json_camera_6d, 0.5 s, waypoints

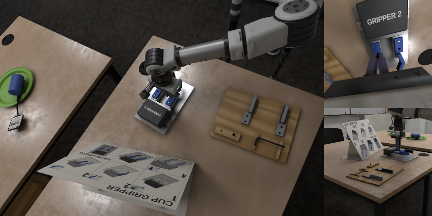R 30 -52 828, 21 37 90, -82 -44 37, 8. Camera 821, -21 -37 -90
{"arm": {"position": [0.030, -0.052, 0.828], "rotation": [-0.537, 0.817, -0.209, -0.816, -0.441, 0.373], "gripper": 0.008}}

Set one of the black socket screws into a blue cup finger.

{"arm": {"position": [0.034, -0.050, 0.838], "rotation": [-0.537, 0.817, -0.211, -0.816, -0.441, 0.373], "gripper": 0.000}}
